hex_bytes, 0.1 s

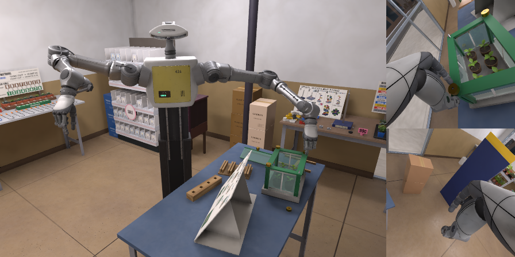R -546 410 1049, 0 100 0, -12 0 -99, 21, tips 14 24 134, 17 77 136, 7 47 80, -11 43 71. L 619 668 1306, 0 100 2, 22 -2 98, 18, tips 15 -27 134, 17 -75 135, 6 -47 78, -11 -44 70. Base. Camera 851, -1 37 93, 100 2 0

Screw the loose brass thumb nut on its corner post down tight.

7FC802802800800800CBD8008008008008008008008008008008008008047FF7FB8038096C9D4B800800800800800800800800800800800800800800800
